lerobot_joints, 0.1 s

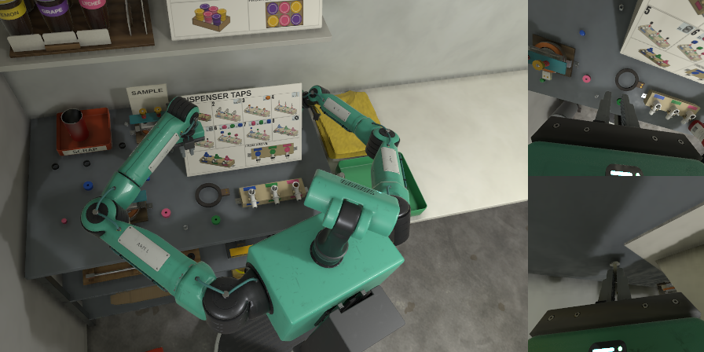R joints 62 41 -72 47 -65 44 -61, 815 -389 30, 51 49 -71, -70 72 0, 5. L joints 84 29 -75 92 -95 102 55, 624 117 262, 0 0 -100, -12 -99 0, 17. Torso joints 726. Base. Camera -152 389 1453, 42 -33 -85, -48 -87 10
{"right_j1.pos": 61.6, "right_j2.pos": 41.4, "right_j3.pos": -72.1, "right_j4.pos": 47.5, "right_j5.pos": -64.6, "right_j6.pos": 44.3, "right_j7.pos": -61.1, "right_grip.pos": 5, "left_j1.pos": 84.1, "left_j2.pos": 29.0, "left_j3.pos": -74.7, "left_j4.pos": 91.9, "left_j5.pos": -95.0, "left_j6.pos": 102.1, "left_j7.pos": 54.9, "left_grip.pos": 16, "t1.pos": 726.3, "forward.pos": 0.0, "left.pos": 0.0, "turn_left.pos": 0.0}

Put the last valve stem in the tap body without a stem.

{"right_j1.pos": 63.8, "right_j2.pos": 42.9, "right_j3.pos": -72.9, "right_j4.pos": 48.6, "right_j5.pos": -65.5, "right_j6.pos": 47.5, "right_j7.pos": -60.8, "right_grip.pos": 0, "left_j1.pos": 84.1, "left_j2.pos": 29.0, "left_j3.pos": -74.7, "left_j4.pos": 91.9, "left_j5.pos": -95.0, "left_j6.pos": 102.1, "left_j7.pos": 55.0, "left_grip.pos": 16, "t1.pos": 726.4, "forward.pos": 0.0, "left.pos": 0.0, "turn_left.pos": 0.0}
